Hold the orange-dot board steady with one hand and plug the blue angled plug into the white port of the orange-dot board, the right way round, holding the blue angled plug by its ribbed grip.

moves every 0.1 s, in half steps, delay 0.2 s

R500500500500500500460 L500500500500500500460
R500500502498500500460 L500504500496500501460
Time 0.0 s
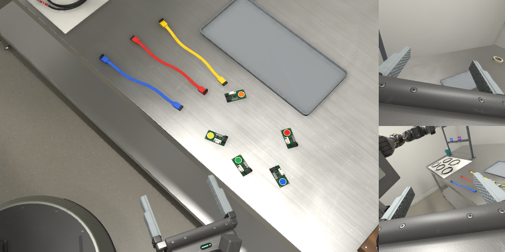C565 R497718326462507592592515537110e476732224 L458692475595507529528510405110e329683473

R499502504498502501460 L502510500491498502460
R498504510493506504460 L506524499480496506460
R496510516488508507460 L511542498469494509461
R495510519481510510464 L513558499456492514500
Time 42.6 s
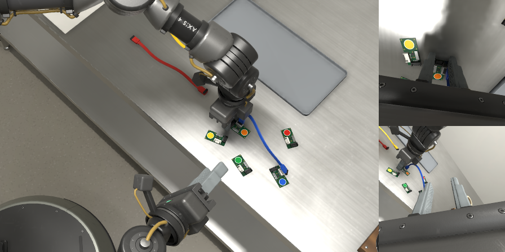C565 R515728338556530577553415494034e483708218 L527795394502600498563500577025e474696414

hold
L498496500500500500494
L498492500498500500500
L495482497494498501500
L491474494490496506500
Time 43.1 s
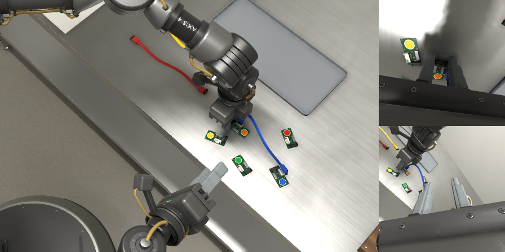C565 R515728338556530577553415494034e483708218 L526795394502600498563500577024e474696414

L486458488483492512500
L482444481477488519500
L475430474471482526500
L471424466470478532500
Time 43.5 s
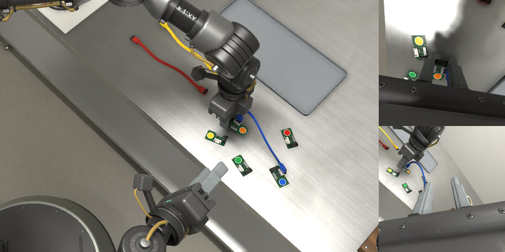C565 R515728338556530577553415494034e483708218 L525790392499600492561507579024e473694418

L470422464469476536500
L468424461471476536500e504474482
L470432464476478533500e503470488
L473440469481480528500e498470500
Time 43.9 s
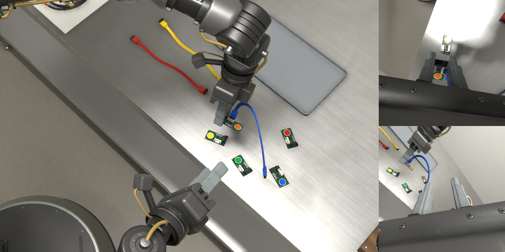C565 R515728338556530577553415494034e483708218 L519773386480593468543538582024e473689418

L479456476487484521500e498480501
L487474487492490515500
L494488492
hold
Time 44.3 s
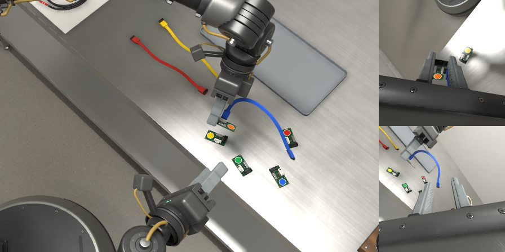C565 R515728338556530577553415494034e483708218 L515763380471584455526552581024e473684417

hold
hold
hold
hold
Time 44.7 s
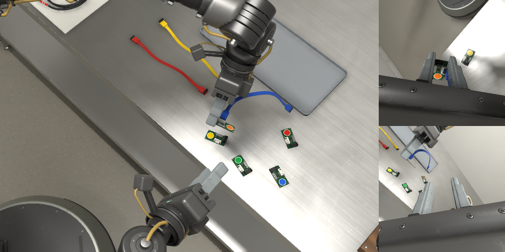C565 R515728338556530577553415494034e483708218 L514762379469583453522554581024e473683416

hold
hold
hold
hold
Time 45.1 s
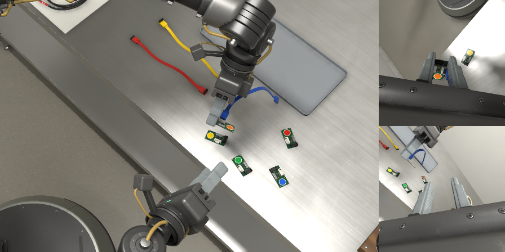C565 R515728338556530577553415494034e483708218 L514762379469583453522554581024e473683416

hold
hold
hold
hold
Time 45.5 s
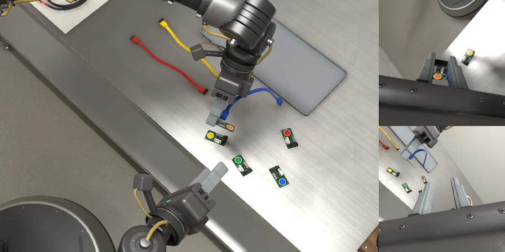C565 R515728338556530577553415494034e483708218 L514762379469583453522554581024e473683416

hold
hold
hold
hold
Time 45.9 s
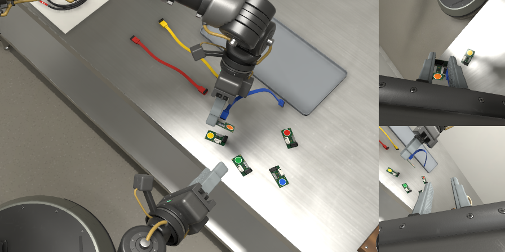C565 R515728338556530577553415494034e483708218 L514762379469583453522554581024e473683416

hold
hold
hold
hold
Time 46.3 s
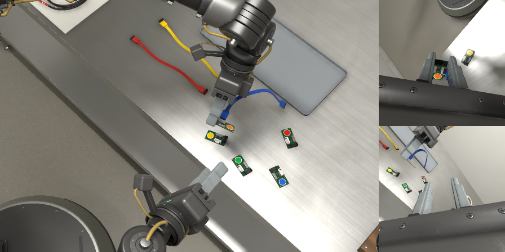C565 R515728338556530577553415494034e483708218 L514762379469583453522554581024e473683416

hold
hold
hold
hold
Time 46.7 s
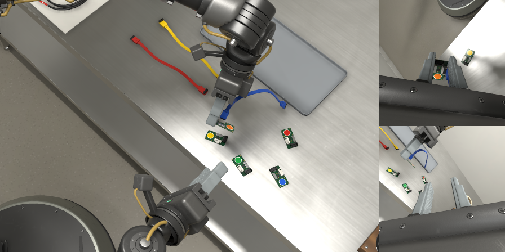C565 R515728338556530577553415494034e483708218 L514762379469583453522554581024e473683416

L501502502503500497500
L505504505510500494500
L510508511521502489500
L515512514533504483500
L521516517540504479500
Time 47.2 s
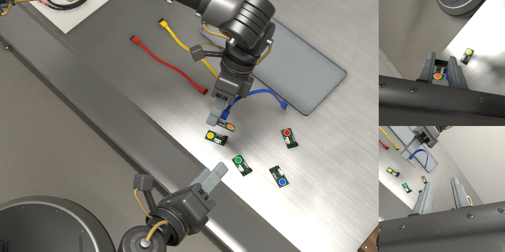C565 R515728338556530577553415494034e483708218 L514762380470584455523552582024e473683417

L524518520545504476500
L527518525549506477500
L530518528551506477500
L536520531554506482500
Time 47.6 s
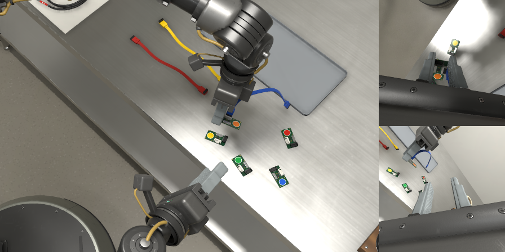C565 R515728338556530577553415494034e483708218 L518766383481596479531526592024e474679415

L538520532552506488500
L538518530549506491500
L533514526545506494500
L524510520534504496500
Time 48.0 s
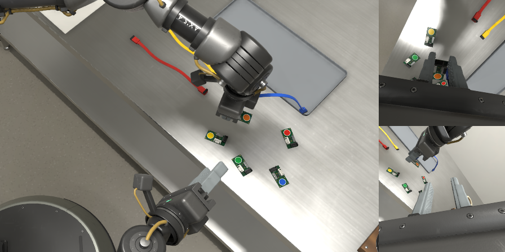C565 R515728338556530577553415494034e483708218 L525770389493599514536489593024e476680400

L516504512521502497500
hold
hold
hold
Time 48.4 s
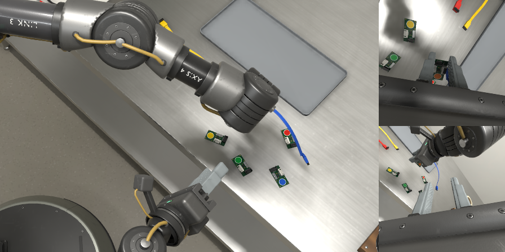C565 R515728338556530577553415494034e483708218 L530772393496593536538468587024e475688381

hold
L500500500
hold
hold
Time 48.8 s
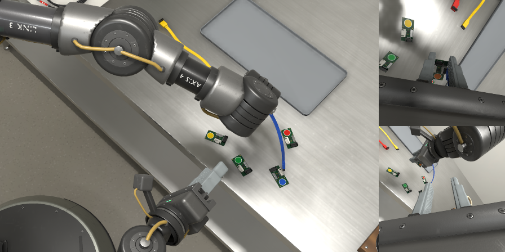C565 R515728338556530577553415494034e483708218 L530772394497592538538465586024e475689380

hold
hold
hold
hold
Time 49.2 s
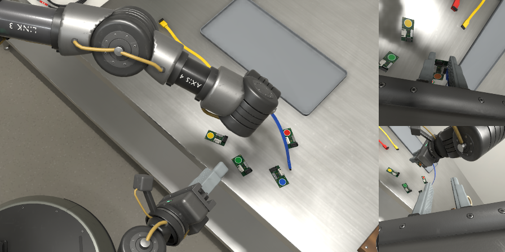C565 R515728338556530577553415494034e483708218 L530772393497592538538466586024e475689380

hold
hold
hold
hold
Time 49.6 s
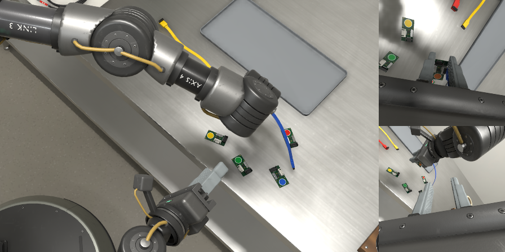C565 R515728338556530577553415494034e483708218 L530772393497592538538466586024e475689380

hold
hold
hold
hold
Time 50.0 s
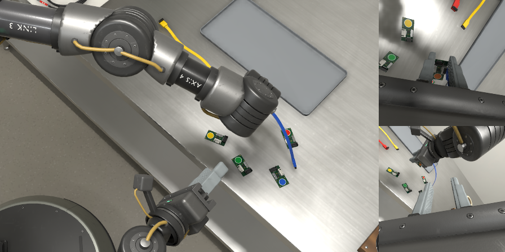C565 R515728338556530577553415494034e483708218 L530772393497592538538466586024e475689380

hold
hold
L500504500496502499500
L500508502492502498500
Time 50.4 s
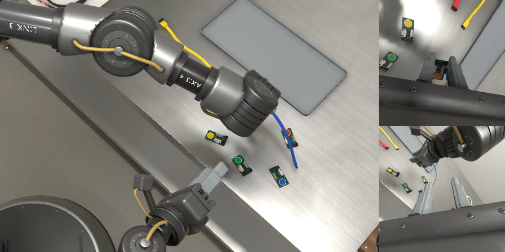C565 R515728338556530577553415494034e483708218 L530772393497592538538466586024e475689380

L500516502482500498500
L500522500471500499500
L500528500461500499500
L502530500458500496500
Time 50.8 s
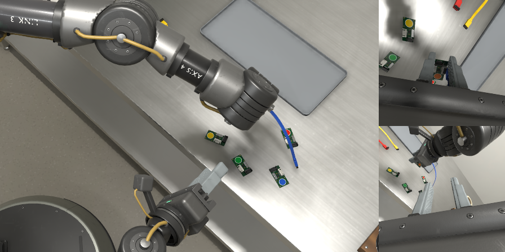C565 R515728338556530577553415494034e483708218 L530773393498594533538470587024e476687386

L502532500460500496500
L500530500466500498500e492512574
L500532498474500498500e492516551
L500532498484500498500
